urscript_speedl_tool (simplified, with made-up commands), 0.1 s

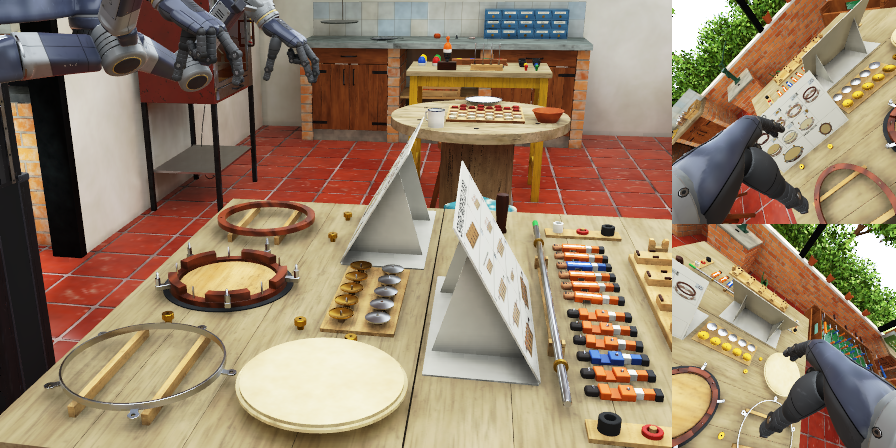R -228 184 1323, 0 100 0, 95 0 -31, 96, tips 15 -12 123, 24 105 124, 6 106 125, -10 40 66, -21 39 60. L -115 258 1819, 0 100 0, -95 0 31, 96, tips 15 12 123, 24 -105 124, 6 -106 125, -10 -40 66, -21 -39 60. Base. Camera 654, 0 33 94, 100 1 0

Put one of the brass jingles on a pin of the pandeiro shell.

right: speedl(in_tool([0.000, 0.000, 0.000, 0.00, 0.00, 0.00]), a=5)
right: rq_move(0)
right: set_thumb([0.000, 0.000, 0.000])
right: set_index([0.000, 0.000, 0.000])
right: set_middle([0.000, 0.000, 0.000])
right: set_ring([0.000, 0.000, 0.000])
right: set_little([0.000, 0.000, 0.000])
left: speedl(in_tool([0.000, 0.000, 0.000, 0.00, 0.00, 0.00]), a=5)
left: rq_move(0)
left: set_thumb([0.000, 0.000, 0.000])
left: set_index([0.000, 0.000, 0.000])
left: set_middle([0.000, 0.000, 0.000])
left: set_ring([0.000, 0.000, 0.000])
left: set_little([0.000, 0.000, 0.000])
set_base([0.233, -0.015, 0.18])
